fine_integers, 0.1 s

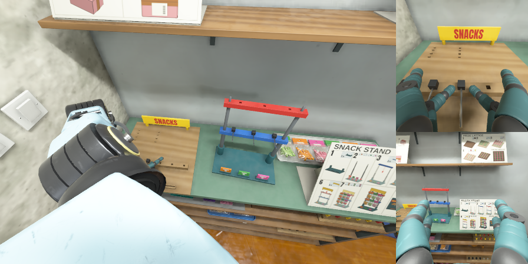R 330 -378 474, 74 67 -5, 67 -74 0, 112, tips 19 -66 131, 19 66 131, -19 66 131, -19 -66 131. L 183 518 64, 69 61 -40, 66 -75 0, 112, tips 18 75 127, 19 -75 127, -19 -21 131, -19 21 131. Base. Head 48 50. Camera 102 57 750, 43 48 -77, 74 -67 0
33014,-37814,47362,-18483,-7113,-17536,11170,1871,-6590,13134,1857,6581,13110,-1857,6643,13104,-1857,-6621,13098,18255,51842,6355,-21943,-8311,-14345,11170,1808,7469,12718,1857,-7513,12705,-1857,-2073,13122,-1857,2149,13081,0,0,0,8393,8743

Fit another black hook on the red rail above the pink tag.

33025,-37809,47361,-18487,-7112,-17531,11170,1869,-6623,13063,1857,6608,13055,-1857,6647,13104,-1857,-6614,13103,19028,52563,5944,-21959,-8311,-14315,11170,1812,7482,12711,1857,-7486,12674,-1857,-2068,13127,-1857,2155,13076,-2,0,-2,8391,8742
